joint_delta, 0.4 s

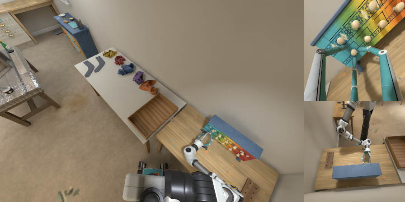R joints -11 47 -43 94 -56 -84 -71, 437 -512 927, 65 -75 -13, -29 -8 -95, 42, tips 0 -36 202, 20 11 199, -21 12 199. Torso joints 530. Base. Camera 42 -5 2042, 54 5 -84, 8 -100 0

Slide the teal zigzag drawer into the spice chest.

R453473476539414411505493t500512497i500500500m500500500 B500500500
